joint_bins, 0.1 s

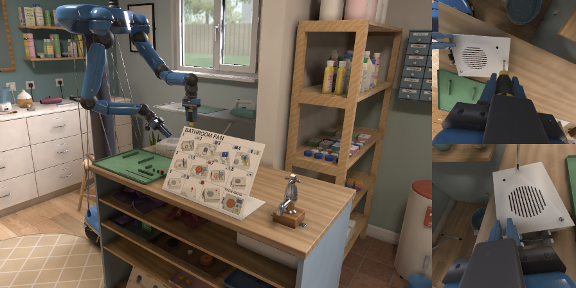R joints -40 -23 107 -41 -52 59, 405 -93 74, 76 -4 -65, -5 -100 0, 14. L joints -37 52 41 0 -94 117, 580 -166 204, 0 0 -100, 98 -18 0, 33. Torso joints 833. Base. Camera 1184 -1917 639, -24 92 -30, 97 26 2

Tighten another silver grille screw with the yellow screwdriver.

128 128 128 128 128 128 39 128 129 125 128 129 169 0 128 128 128 128
